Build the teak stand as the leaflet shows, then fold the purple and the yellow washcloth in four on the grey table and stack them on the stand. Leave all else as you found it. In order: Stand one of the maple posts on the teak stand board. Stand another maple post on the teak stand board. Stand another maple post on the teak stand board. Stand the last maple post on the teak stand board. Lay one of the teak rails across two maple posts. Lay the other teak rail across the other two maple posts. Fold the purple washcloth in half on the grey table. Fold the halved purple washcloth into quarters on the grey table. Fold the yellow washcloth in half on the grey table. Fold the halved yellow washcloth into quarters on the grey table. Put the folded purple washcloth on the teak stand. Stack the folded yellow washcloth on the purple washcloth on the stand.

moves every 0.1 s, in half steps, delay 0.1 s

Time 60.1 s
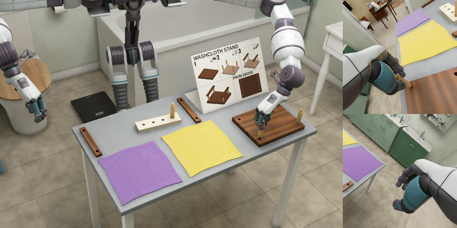C540 R371777579500600500566500425040t521528653i534588655m509589654e298719696 L609828627500600500577500564010t521458653i534429654m508426655e628734747

L500506500
L497506497
L499506496
L499506498
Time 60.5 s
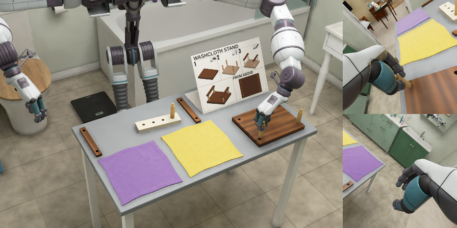C540 R371777579500600500566500425040t521528653i534588655m509589654e297719696 L609830627500600500577500564010t521458653i534429654m508426655e628735746

L500508500
L498508501
L499508502
L501508502
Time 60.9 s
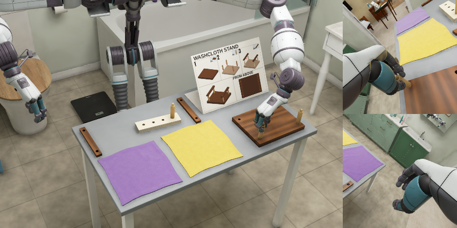C540 R371777579500600500566500425040t521528653i534588655m509589654e297719696 L609831627500600500577500564010t521458653i534429654m508426655e628736746

L500510500t500486496i499506499
L500510500
L500512500
L500510500
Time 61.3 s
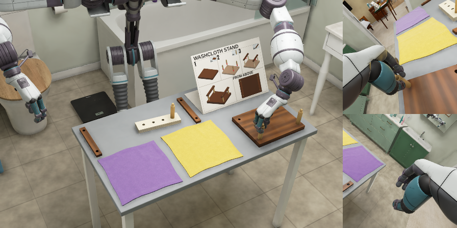C540 R371777579500600500566500425040t521528653i534588655m509589654e297719696 L608833627500600500577500564010t521458653i534429655m508426655e627737746

L500510500
L501508502
L500500500
hold
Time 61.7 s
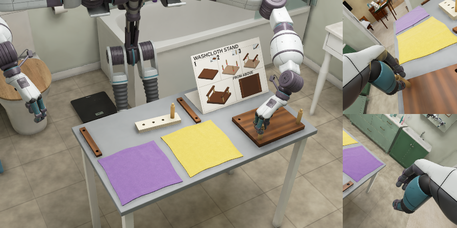C540 R371777580500600500566500425040t521528653i534588655m509589654e297719696 L608834627500600500577500564009t521458653i534430655m508426655e627737745

hold
hold
hold
hold
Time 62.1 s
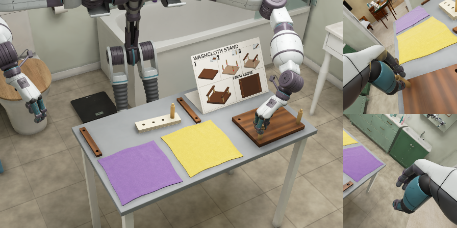C540 R372777579500600500566500425040t521528653i534588655m509589654e298719696 L608834627500600500577500564010t521458653i534429655m508426655e627737745

Lt500488496m500507497
Lt500494499i499503499m500503499
Lt500501500i500499500m500499500
hold
Li500499500m500499500
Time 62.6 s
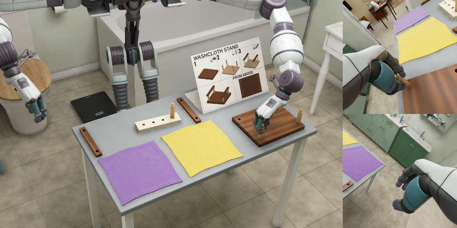C540 R371777579500600500566500425040t521528653i534588655m509589654e297719696 L608834627500600500577500564012t521460654i534429655m508425655e627737745

Lt500501500i500499500m500499500
Lt500502500i500498500m500498500
Lt500505500i500493500m500494500
Lt500508499i499488499m500491499
Lt500510500i500488500m500490500
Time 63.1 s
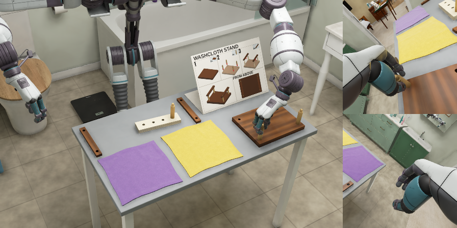C540 R371777579500600500566500425040t521528653i534588655m509589654e297719696 L608834627500600500577500564020t521463653i534424655m509421655e627737745

Lt500506500i500492500m500494500
Lm500498500
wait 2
L501500502
L501488502
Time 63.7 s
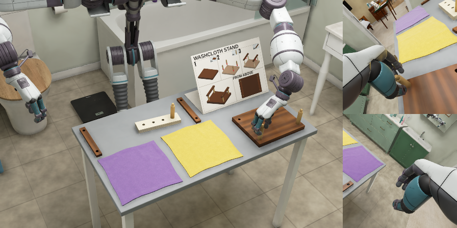C540 R371777579500600500566500425040t521528653i534588655m509589654e297719696 L608834627500600500577500564036t521471653i534414655m509414654e627737745

L500472500
L499460498
L498456501
L487448506500502500500
